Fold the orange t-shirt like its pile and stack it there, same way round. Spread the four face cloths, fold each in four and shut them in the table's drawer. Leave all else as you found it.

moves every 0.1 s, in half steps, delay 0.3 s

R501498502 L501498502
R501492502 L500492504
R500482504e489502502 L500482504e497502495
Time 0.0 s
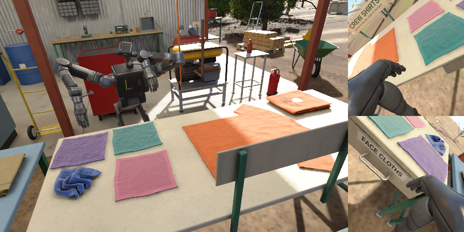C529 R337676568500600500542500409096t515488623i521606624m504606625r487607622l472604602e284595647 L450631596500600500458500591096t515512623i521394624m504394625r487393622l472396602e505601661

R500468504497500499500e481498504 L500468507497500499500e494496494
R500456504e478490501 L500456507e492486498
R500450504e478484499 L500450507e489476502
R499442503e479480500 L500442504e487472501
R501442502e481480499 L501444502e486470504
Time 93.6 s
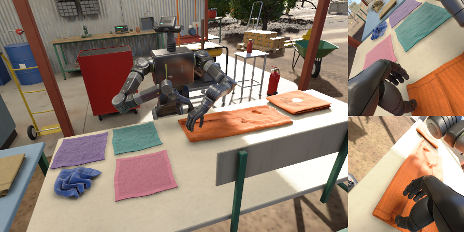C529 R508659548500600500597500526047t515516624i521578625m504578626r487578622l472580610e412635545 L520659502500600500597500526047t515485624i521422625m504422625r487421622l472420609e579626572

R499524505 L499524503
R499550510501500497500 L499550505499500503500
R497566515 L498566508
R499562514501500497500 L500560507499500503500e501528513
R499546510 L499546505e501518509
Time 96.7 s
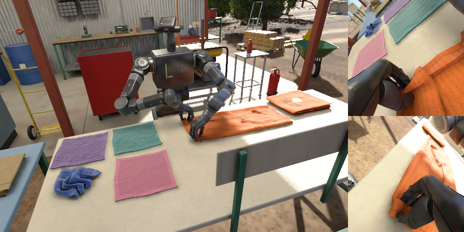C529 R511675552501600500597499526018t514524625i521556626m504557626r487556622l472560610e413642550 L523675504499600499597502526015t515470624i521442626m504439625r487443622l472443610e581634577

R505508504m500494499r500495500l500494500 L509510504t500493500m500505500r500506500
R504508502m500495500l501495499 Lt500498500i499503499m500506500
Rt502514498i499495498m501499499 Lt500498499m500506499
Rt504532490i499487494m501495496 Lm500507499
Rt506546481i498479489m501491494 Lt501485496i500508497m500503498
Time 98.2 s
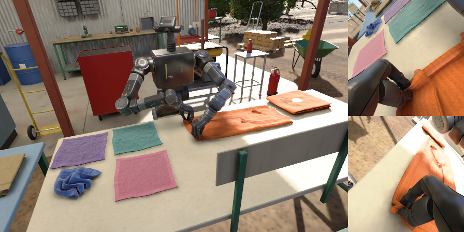C529 R513675552502600500597498526002t516532624i521549625m506548625r487548622l473549609e414643549 L524675505498600499597502526001t515464625i521448626m504447625r487452622l472451610e582634577

R505478504500500504500 L506476506
R505474504 L505472504
R509466504499500503500m501486492 L511466503
R514456504 L514456504499500503500
R516452504498500501500 L516452504
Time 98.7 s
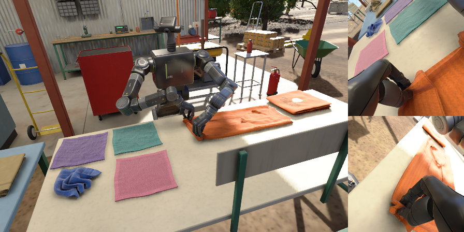C529 R513671552499600500597501526001t516533624i522549625m505549626r487548622l473549609e416641548 L526671505499600500597501526001t515464625i521448626m504447625r487453622l472451610e583633578

R517452506499500503500 L517452506
R517452506t506544476 L516452507501500502500
R517452506499500503500 L517450506499500503500
R522454506499500503500 L522454506
R527454507499500503500 L526456506499500503500
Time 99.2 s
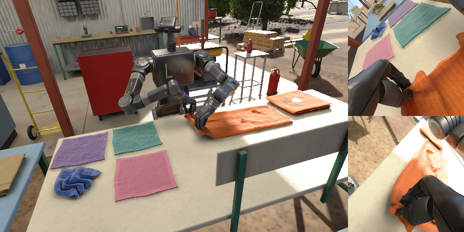C529 R517660553497600499596503526001t515533624i522549625m503548626r487548622l473549609e423636542 L530660506497600499597503526001t515464625i521448626m504447625r487453622l472451610e587629578

R530454508499500503500 L527454507500500504500e522478506
R529454506498500504500 L530454508
R529454506498500504500 L530454508499500503500
R528456509500500504500 L529454506498500504500
R530454508500500504500 L529452506
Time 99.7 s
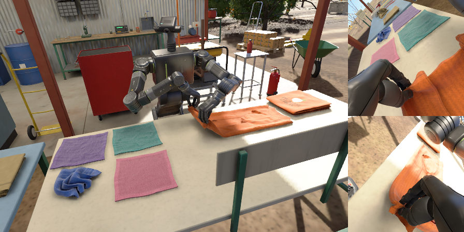C529 R523650554495600499596505526001t515533624i522549625m503548626r487548622l473549609e431631539 L535650507495600499596506526001t515464625i521448626m504447625r487453622l472451610e591625578

R525460507 L525460507499500503500
R515474505498500501500 L515476505
hold
hold
hold
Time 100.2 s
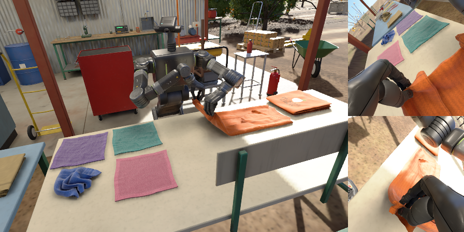C529 R530639556491600498596509526001t515533624i522549625m503548626r487548622l473549609e443623535 L543639509492600498596508526001t515464625i521448626m504447625r487453622l472451610e596620580

hold
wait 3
R497498502
hold
hold
hold
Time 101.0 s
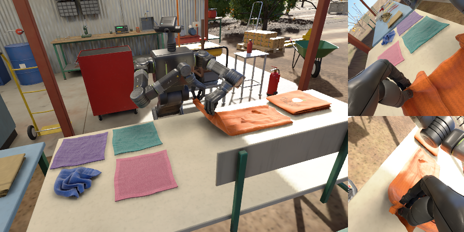C529 R530639556492600498596509526001t516533624i522549625m503548626r487548622l473549609e443623535 L542639508492600498596508526001t515464625i521448626m504447625r487453622l472451610e596620580

B500501500
B500506500
B501514500
B502524500
B502534500
R508500502 L509498504 B502542500
B503549500
